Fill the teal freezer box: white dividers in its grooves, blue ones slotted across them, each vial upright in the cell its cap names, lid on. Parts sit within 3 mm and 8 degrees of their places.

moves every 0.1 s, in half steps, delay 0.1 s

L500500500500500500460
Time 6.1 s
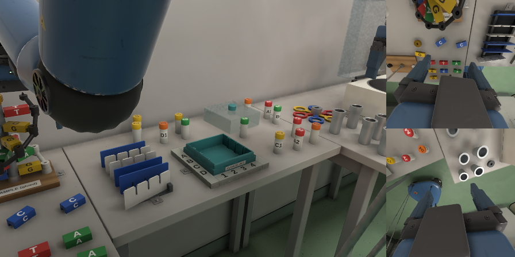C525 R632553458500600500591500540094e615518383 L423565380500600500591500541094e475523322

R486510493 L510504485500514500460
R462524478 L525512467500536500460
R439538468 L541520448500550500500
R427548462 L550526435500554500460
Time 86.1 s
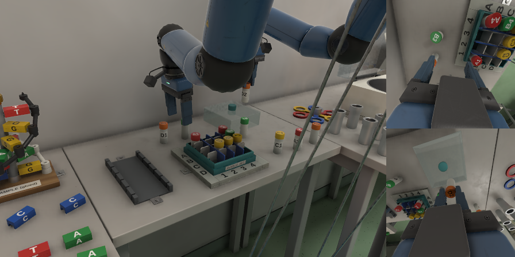C525 R545576499500600501583499555025e594529439 L488590460507600504556500417075e513530380

R467500392 L443518534494500513500
R466500391 L468516519
R467500390 L488510506498500503500
R468500388 L498506499
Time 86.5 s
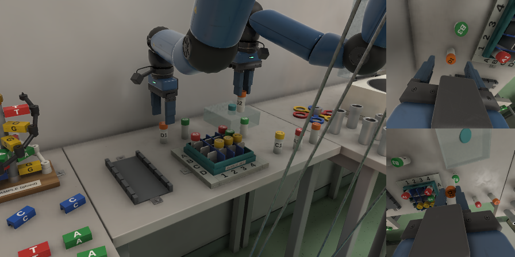C525 R538575476500600501583499555025e598532427 L477594466501600500556500417075e507525392

R468500388
R466502391
R466504391 L502500501
R466506391
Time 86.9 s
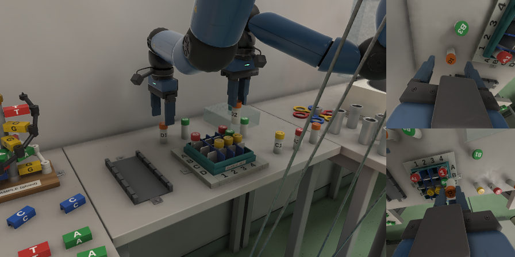C525 R531576452500600501583499555025e602533420 L477594466500600500556500417075e507524392

R466506394
R472506410
R481508433
R487510462
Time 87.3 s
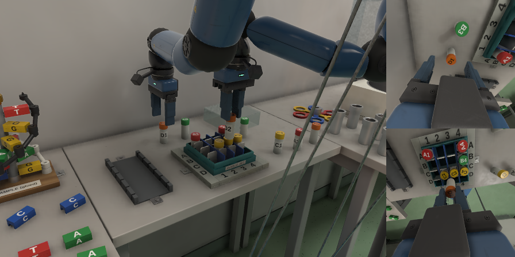C525 R525577431500600501583499555025e602534417 L478594466500600500556500417075e507524393

R493510485
hold
R500502500
hold
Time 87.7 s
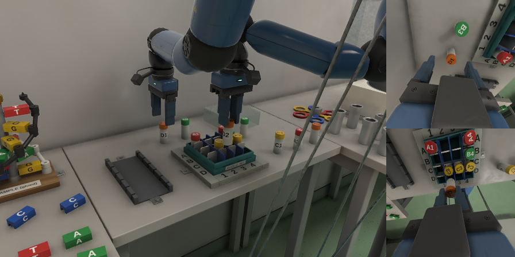C525 R523579428500600500583500555025e601533416 L478594466500600500556500417075e507524393

hold
R499516497 L501514498500500500460
R499532497 L501528498500500500460
R501544498 L501524498502500501460
R500548500 L500512500
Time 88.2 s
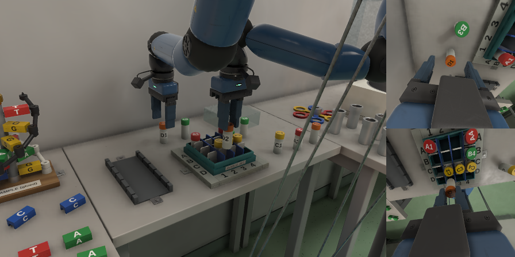C525 R523582427500600500583500555025e602534416 L478597465500600500556500417075e507524393

R500550500 L500504500500500500500
R500548500 L500500500500500500460
R500538500 L500500500500500500460
R500526500 L501500498500500500465
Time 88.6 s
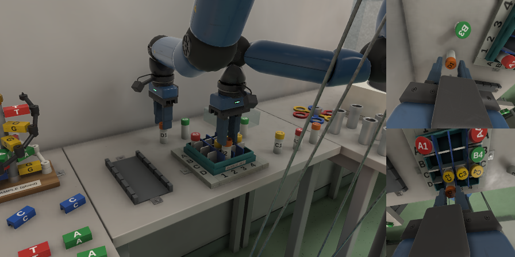C525 R523593427500600500583500555025e602534416 L478599466500600500556500417035e507524393

R500512500
hold
R501500498
hold
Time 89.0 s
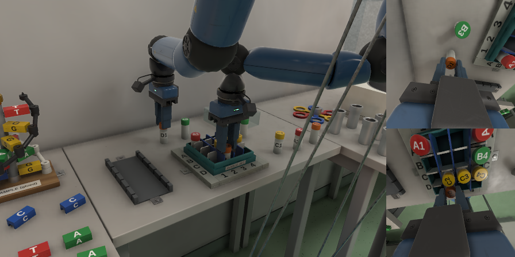C525 R523597427500600500583500555025e602534416 L478599465500600500556500417026e507524393

hold
hold
R500500500500500500512
hold
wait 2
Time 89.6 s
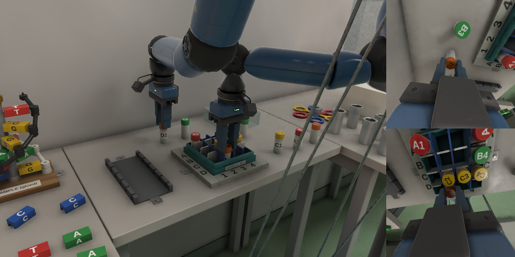C525 R523597427500600500583500555026e602534416 L478599465500600500556500417026e507524393

hold
hold
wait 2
R502484501500500500538 L501462498
R511472505 L505424496
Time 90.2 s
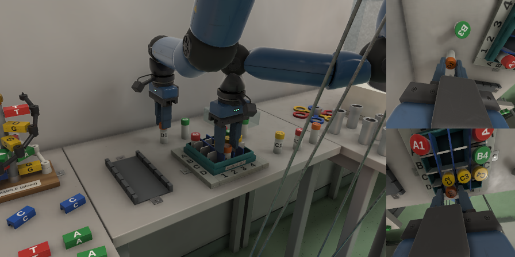C525 R523597427500600500583500555037e602534416 L478598465500600500556500417026e507524393

R543472525 L515406486
R580480546 L526408469
R601486558 L544432450
R608492562 L561462435
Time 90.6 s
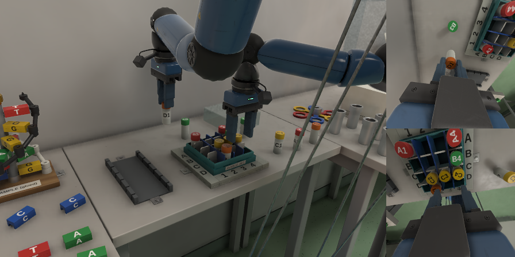C525 R535591434500600500583500555057e610534415 L481579461500600501556501417026e510527387

R609496563 L569484424
R609498563 L570494420
R607498564 L570498417
R607500564 L571502418
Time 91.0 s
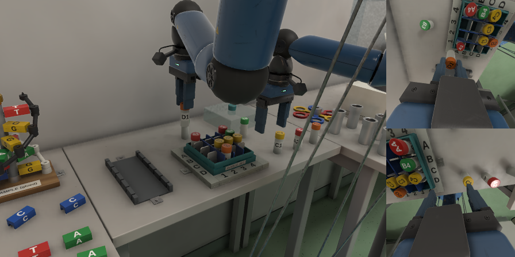C525 R559590448499600499583501555075e625533407 L497575445499600501556501417026e518532372

R608502565501498498500 L571504418
R609504563 L569506421
R611506564 L557510435
R607508564 L542512453
